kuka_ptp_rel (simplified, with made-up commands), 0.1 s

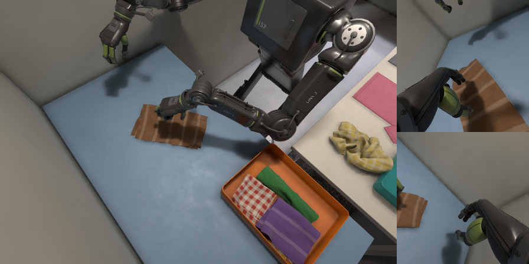R joints 32 49 -11 104 54 -76 6, 540 -336 216, 15 4 -99, 96 24 15, 29, tips 15 25 124, 24 69 126, 6 69 125, -10 40 66, -22 39 60. L joints 44 7 -51 89 36 -73 6, 495 -77 91, 0 -1 -100, -64 77 -1, 63, tips 15 -8 124, 23 -86 125, 7 -86 125, -10 -40 66, -21 -39 60. Torso joints 439. Base. Camera 745 315 830, -34 -32 -88, -76 65 5

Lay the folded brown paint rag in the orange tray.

R: PTP_REL {A1 -0.04, A2 -0.01, A3 -0.01, A4 0.06, A5 -0.04, A6 0.01, A7 0.05}
R: GRIP(29.3)
L: PTP_REL {A1 -0.03, A2 0.06, A3 0.02, A4 0.08, A5 0.02, A6 -0.02, A7 0.00}
L: GRIP(63.3)
